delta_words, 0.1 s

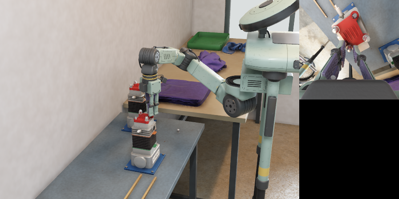R -15 736 1556, 0 100 0, -59 0 80, 20. Base. Camera 992, -1 40 92, 100 3 0

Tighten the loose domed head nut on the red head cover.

R right 0 ccw 28 B500500500
